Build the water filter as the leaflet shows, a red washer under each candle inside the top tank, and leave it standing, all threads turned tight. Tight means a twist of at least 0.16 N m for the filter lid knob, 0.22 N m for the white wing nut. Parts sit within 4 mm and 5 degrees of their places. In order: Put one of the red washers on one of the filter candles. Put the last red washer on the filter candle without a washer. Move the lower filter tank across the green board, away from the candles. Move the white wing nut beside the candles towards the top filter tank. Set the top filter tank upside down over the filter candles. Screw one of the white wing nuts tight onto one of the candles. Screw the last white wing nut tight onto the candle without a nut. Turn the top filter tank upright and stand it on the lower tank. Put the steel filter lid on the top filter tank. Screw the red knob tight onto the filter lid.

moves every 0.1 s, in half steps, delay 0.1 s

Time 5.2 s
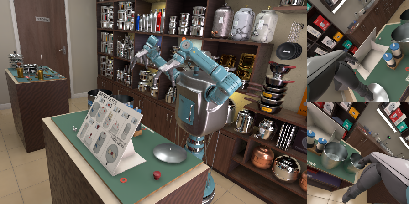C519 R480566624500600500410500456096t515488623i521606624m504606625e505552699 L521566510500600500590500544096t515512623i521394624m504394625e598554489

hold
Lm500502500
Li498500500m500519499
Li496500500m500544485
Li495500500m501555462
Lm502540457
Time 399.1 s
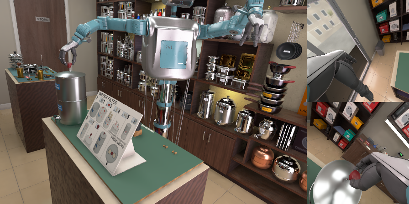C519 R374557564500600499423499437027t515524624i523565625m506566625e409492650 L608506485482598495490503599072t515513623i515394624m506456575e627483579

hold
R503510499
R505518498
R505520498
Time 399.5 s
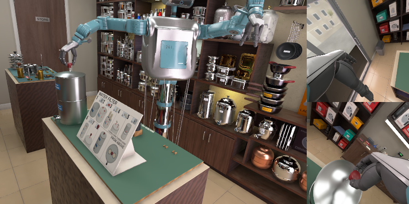C519 R374558564500600500423499437027t515524624i523565625m506566625e409493650 L608506485482598495490503599072t515513623i515394624m506456575e627483579

R504518497
R503514499
R500510500
R500506500501500498500
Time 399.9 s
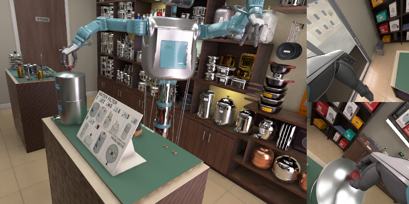C519 R375561564500600499423499437027t515524624i523565625m506566625e408494649 L608506485482598495490503599072t515513623i515394624m506456575e627483579

hold
hold
R499500502
Rt503520495i499489497m500491497
R499504502t505532489i498483494m500485494
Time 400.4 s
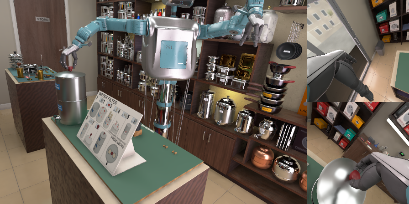C519 R375562564500600500423500436027t515524624i523565625m506566625e408494649 L608506485482598495490503599072t515513623i515394624m506456575e627483579

R500506500500506500500t506540483i497479492m500481492
R501506498500530500500e494520490
R501504498500558500500t505541483i497478492m499481492
R498506499500588500500t505540482
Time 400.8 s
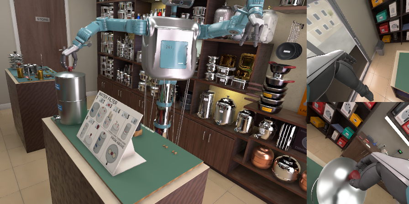C519 R375563564500600500417500444025t516525624i524565625m507566625e408495648 L608505485482598495490503599072t515513623i515394624m506456575e627483579

R498506499500610500500t505538484i497479492m498481492e473526418
R498508499500622500500t505534487i496483494m498484494
R498508499501624498500t505529490i496485495m499486495
R497506501501622498500t505526492i496487496m499488496
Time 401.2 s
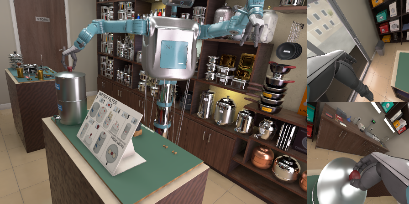C519 R375563564500600499401500514025t514525624i525564625m506566625e403500633 L609506485482598495490503599072t515513623i515394624m506456575e627483579

R497506501503622499500t505524493i497487496m500489496e493488394
R499506502503622499500t505523493i498488496
R499508502502622501500t504522494m500490497
R499508502500622500500t504525493i498487496m500489497
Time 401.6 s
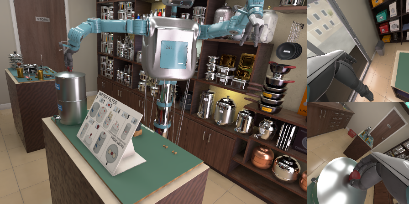C519 R374563565500600499448501585026t515524624i524565625m506565625e401498612 L609506485482598495490503599072t515513623i515394624m506456575e627483579

R499506502500622500500t505532489i497484495m499486495
R500506500501622498500t505535487i497483494m499485494
R500508500501624498500
R500508500500622500500t505534487
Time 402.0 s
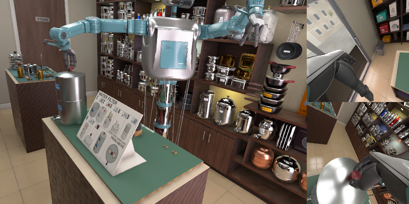C519 R375563565500600500533500595025t515524624i524564625m506565625e403498598 L609506485482598495490503599072t515513623i515394624m506456575e627483579

R500506500500622500500
R500506500500622500500t505533488
R498508499500622500500e487504563
R500508500500622500500t505530490i498485495m500487495e482506602
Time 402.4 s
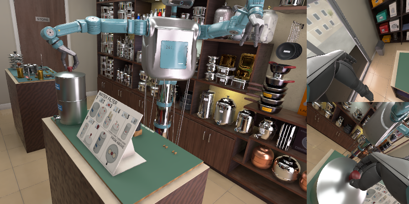C519 R375563565500600500594500535025t515524624i524564625m506565625e404499596 L609506485482598495490503599072t515513623i515394624m506456575e627483579

R500508500500624500500t505528491i498486495m500488496e484508628
R497508501498624499500t504527492m500489496e497500639
R497506501498622499500t504526492i497487496e507498635
R497508501498622499500t504525492m500489496
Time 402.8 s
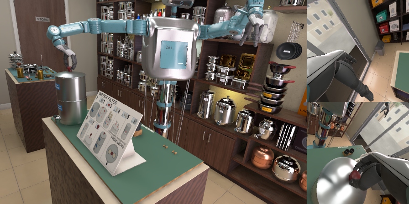C519 R375563564499600500586501449025t516525624i525564625m506565625e401499621 L608506485482598495490503599072t515512623i515394624m506456575e627483579

R497506501498620499500
R497506501498604499500t504528491i498485495m500488495e523454576
R500506500498580499500t504531489i497483494m500486494
R500506500498546499500t504532488m500485494
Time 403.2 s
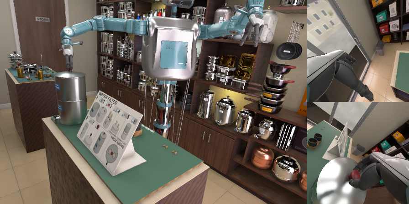C519 R375563564500600500521501402026t516525624i524565625m506565625e405492642 L609506485482598495490503599072t515512623i515394624m506456575e627483579

Ri497483494
hold
Rt504533488i498482494
R500504500t502525492i498487496m500489496
R499500502t501509498i499496499m500496499
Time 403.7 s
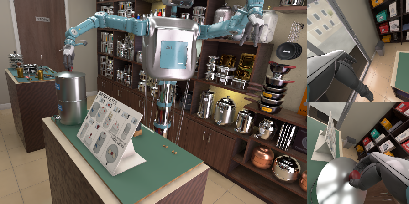C519 R375563564500600500501500400025t516525624i525565625m506565625e406487644 L608506485482598495490503599072t515512623i515394624m506456575e627483579

R498496504500496500500t500499500i499501500m500501500
R498496504500494500500t500499500i499501500
R497494501500488500500t500499500i499502500m500501500
R500496500500464500500t500499500i500502500m500502500
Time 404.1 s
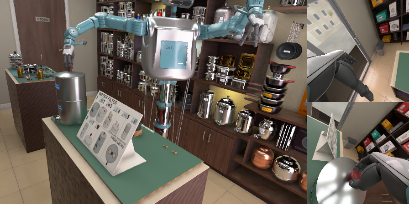C519 R375563565500600500504500400030t516522624i524567626m506567626e407488645 L608506485482598495490503599072t515513623i515394624m506456575e627483579

R501498498500438500500t500495500i500506500m500506500
R498502499500412500500t499495499i500506499m500507499e478550439
R498502499502392501500t499498500i500504500
R501500498502382501500m500502500
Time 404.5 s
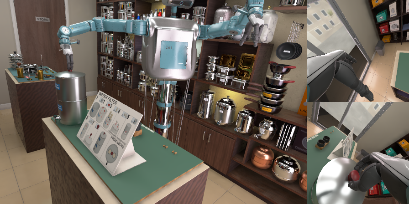C519 R374562565500600500552500415040t516518624i524573625m506573625e404496638 L608506485482598495490503599072t515512623i515394624m506456575e627483579

R501498498502380501500
R501500498502380501500t500501500
R503500499502380501500
R503502499502380501500
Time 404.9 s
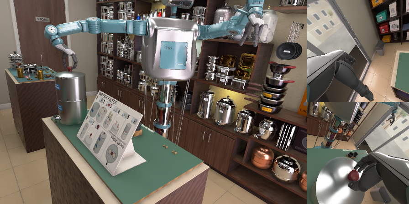C519 R375562564500600499599500485041t516519624i524574626m506575626e401499612 L608505485482598495490503599072t515513623i515394624m506456575e626483579

R500502500504380502500
R499502502504380502500
R499502502502380501500
R499502502501380503500
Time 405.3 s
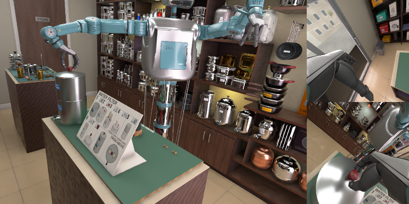C519 R375562564501600499575500566040t516519624i524574626m506575626e404499595 L608506484482598495490503599072t515512623i515394624m506456575e626483579

R499500502501380503500
R500500500501380503500e490500549 Le501500498
R500500500500380500500
R501502498500382500500
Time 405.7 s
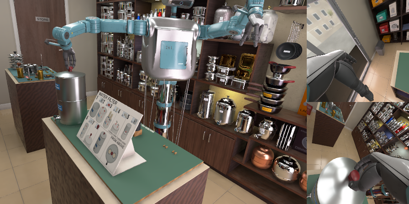C519 R375562564500600500496500600040t516519624i524574626m506575626e402498602 L608505485482598495490503599072t515513623i515394624m506456575e626483579

R499500502500382500500e494496576
R500500500500380500500
R500500500500380500500e501490591
R500500500500382500500
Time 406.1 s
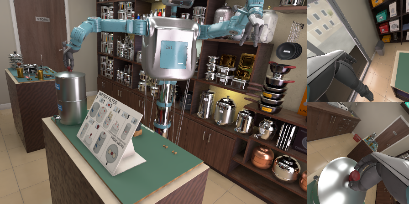C519 R375562565500600500421500561040t516519624i524574626m506575626e401497617 L608506485482598495490503599072t515512623i515394624m506456575e627483578

R501498498500382500500e516484606
R502500501500380500500
R502500501500384500500e527478589
R500500500498400499500
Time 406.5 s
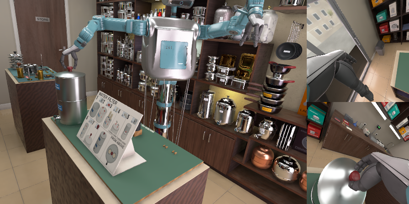C519 R375562565500600501402500479040t516519624i524574626m506575626e404493638 L608506485482598495490503599072t515513623i515394624m506456575e626483579

R498500499498422499500
R497500501498456499500e511486522
hold
hold
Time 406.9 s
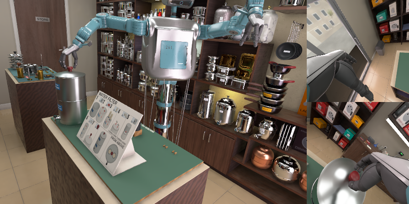C519 R375562564500600500423500436040t516519624i524574626m506575626e408488647 L608506485482598495490503599072t515512623i515394624m506456575e627483579

hold
Rt500503500i500496500m500497500
Rt500508500i500494500m500491500
Rt499510500i500494500m500494500
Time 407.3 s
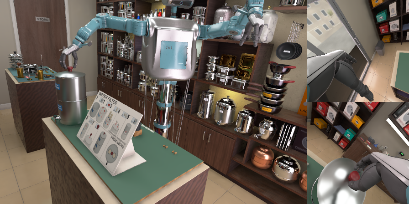C519 R375562565500600500423500437037t516520624i524572626m506573626e408489648 L608505485482598495490503599072t515513623i515394624m506456575e626483578

Rt499504500i500494500m500494500
Rt500506498i500496499m500496498
Rt502522493i499489497m499488495
Rt504536486i497483494m499482492
Rt504537485i497483494m499482492
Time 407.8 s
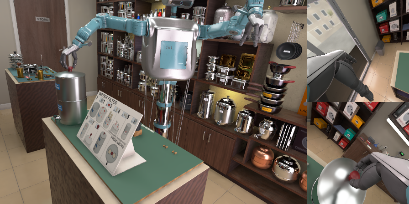C519 R375562565500600500423500437026t515526624i524566625m506567625e408489648 L608506485482598495490503599072t515513623i515394624m506456575e626483578

R500500500500504500500t503529489i498486495m500485494
R500502500500530500500t503526491i498487496m500486495
R500504500500560500500e486524470
R501506498500588500500t503528490m499485494
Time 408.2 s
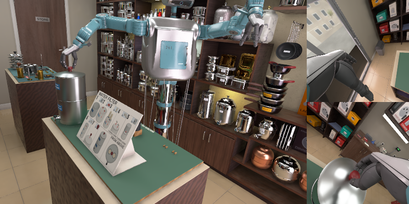C519 R375562565500600500414500449025t515526624i524566625m506567625e407490647 L608506485482598495490503599072t515513623i515394624m506456575e626483578

R501508498501610498500t503531488i498484495m499484493e472528417
R500508500501620498500t504534486i498483494m500482492e473528402
R500508500501622498500t504535485i498482494e478524393
R502508501503622499500m500482492e488520394
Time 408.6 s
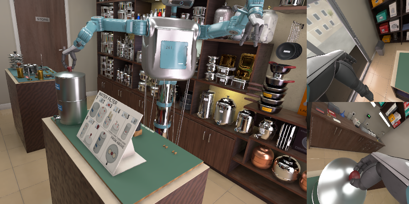C519 R374562564500600499403501525025t515527624i524566625m506567625e402495632 L608506485482598495490503599072t515512623i515394624m506456575e626483578

R503508499503622499500e495516398
R503508499501622498500e501510408
R503506499501622498500t504533486i497483494e507504415
R503506499501622498500
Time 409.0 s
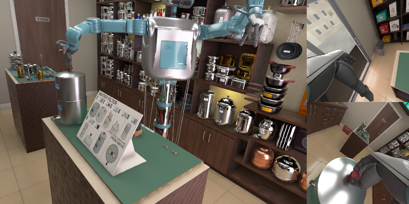C519 R374562565499600499458501591025t516527624i524566625m507567625e401498612 L608506485482598495490503599072t515513623i515394624m506456575e627483579

R503508499501620498500t503532487i497484494m499483493
R501508498500620500500
R501506498498622499500
R501506498498622499500t504534486i497483494m499482493
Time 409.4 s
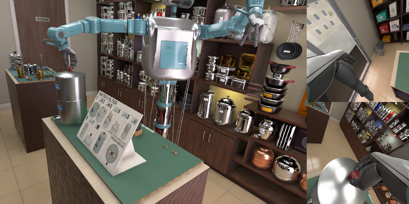C519 R375562565499600501543500590025t516527624i524566625m506567625e403498598 L608506485482598495490503599072t515513623i515394624m506456575e627483579

R501506498498622499500t504535485i497482494m499482492
R499506497498622499500
R499506497498622499500e487506559
R499506497498622499500t504536484
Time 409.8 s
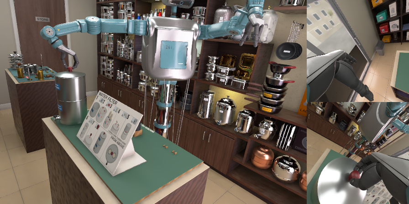C519 R375562565500600501597500524025t516527624i524566625m506567625e404499596 L608506485482598495490503599072t515513623i515394624m506456575e627483578

R499508497498622499500e488504629
R497508496498622499500e497506639
R496506498498624499500e509500641
R496506498499624502500
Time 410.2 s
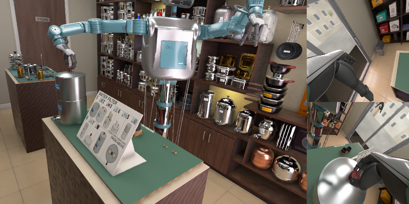C519 R375562565500600501580500440025t516527624i524566625m506567625e401499620 L609505485482598495490503599072t515513623i515394624m506456575e627483579

R496506498497620501500
R496506498496602500500e524458578
R496506498496580498500t503535485
R496504498498546499500
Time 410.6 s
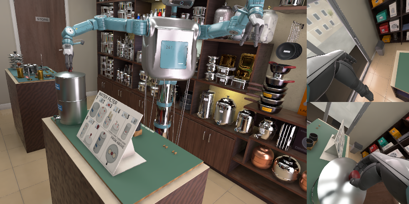C519 R375562565500600500514500401025t516527624i524566625m506567625e405493642 L609505485482598495490503599072t515513623i515394624m506456575e627483579

hold
R496506498499504502500
hold
Rt502534486i498482494m500483493
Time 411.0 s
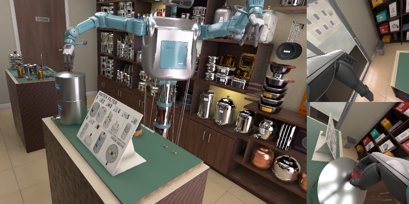C519 R375562564500600500500500400025t516527624i524566625m506567625e407488644 L608506485482598495490503599072t515513623i515394624m506456575e627483578

Rt501526491i498487496m500487495
R498504499500498500500t500509498i499495499m500495499
R498502499500496500500t500499500i500501500m499500500
R498500499500494500500t500499500i500501500m500501500
R498500499500486500500t500499500i500502500m500502500
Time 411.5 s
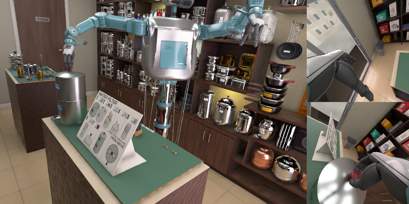C519 R375562564501600500502500400028t516524624i524567625m505568625e407488644 L608506485482598495490503599072t515513623i515394624m506456575e627483579

R498500499500464500500t500499500i500502500m500502500
R498500499500440500500t499494500i500506500m500506500e487552473
R498500499500412500500t499494500m500506500
R498502499499392502500t499496500m501504500
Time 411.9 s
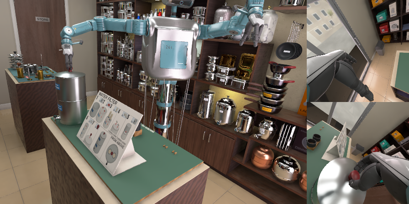C519 R375562564501600500534500406037t516521624i524572625m506573625e405494641 L608505485482598495490503599072t515512623i515394624m506456575e627483579

R501500498500382500500t499500500i500501500m501500500
R501500498502380501500e488508365
R501500498502380501500
R502500501502380501500
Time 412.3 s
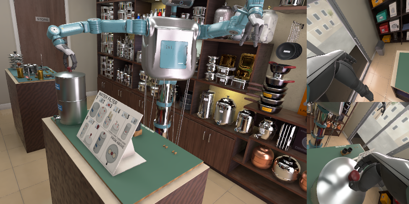C519 R375562564500600499593500464040t515519624i524574625m506574625e401499619 L608506485482598495490503599072t515512623i515394624m506456575e627483579

R502500501502380501500
R500500500504380502500
R500502500504380502500
R500502500501380503500
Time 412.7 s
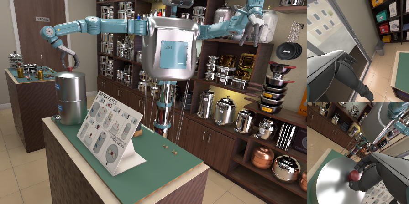C519 R375562564500600500588500548040t515519624i524574625m507574625e404499596 L608506485482598495490503599072t515513623i515394624m506456575e627483579

R499502502501380503500
R499500502501380503500
R500500500500380500500e489504551 Le500502500
R500500500500380500500
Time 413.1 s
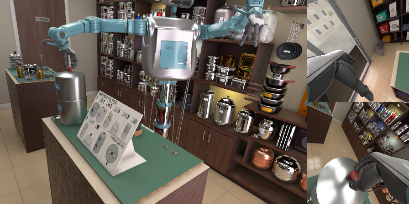C519 R375562564500600500518500598040t515519624i524574625m507574625e403498598 L608505485482598495490503599072t515513623i515394624m506456575e627483579

R500502500500382500500
R500500500502382501500e494496576
R500500500500382500500
R500500500500380500500e502492594
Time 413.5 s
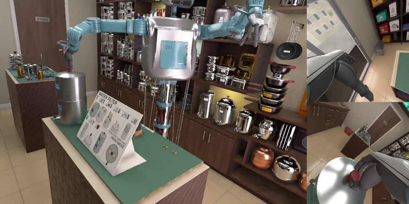C519 R375562564500600500436500577040t515519624i524574625m507574625e401498612 L608505485482598495490503599072t515513623i515394624m506456575e627483578

R500500500500380500500
R502500501500382500500e516484606
R502498501500382500500
R500500500498384499500e527480589
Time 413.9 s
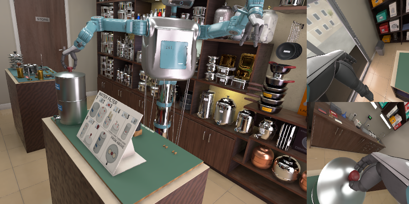C519 R375562564500600500400500500040t515519624i524574625m507574625e403495632 L608506485482598495490503599072t515513623i515394624m506456575e626483578

R500500500498400499500
R500500500498422499500
R498500499498456499500e509488521
hold
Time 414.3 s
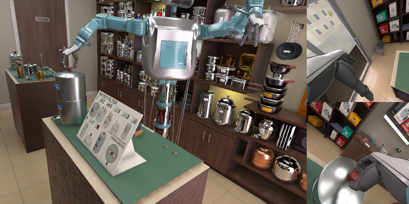C519 R375562564500600500421500439040t515519624i524574625m507574625e407490647 L608505485482598495490503599072t515513623i515394624m506456575e627483579

R498502499
R499502502
R499500502500500500500
R500500500
Rt500505500i500495500m500495500
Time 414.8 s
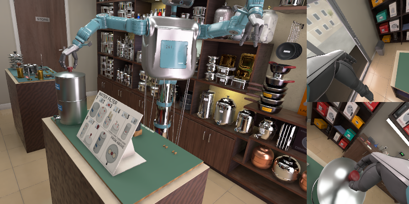C519 R375562564500600499423500436040t515519624i524574625m507574625e408490648 L608506485482598495490503599072t515512623i515394624m506456575e627483579

Rt500510500i500489500m500490500
Rt501509499i499496500m500496499
Rt502522493i499491497m499491496
Rt504536486i498485495m499485493
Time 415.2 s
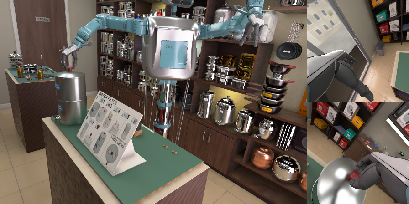C519 R375562564500600500423500437029t515525624i524568625m507569625e408490648 L608506485482598495490503599072t515513623i515394624m506456575e627483579

R500500500t504537484i498482494m499482492
R500502500500516500500t504537484i497480494m499480492
R500504500500544500500t504537483i497480493
R501504498500576500500m500480492e482526457
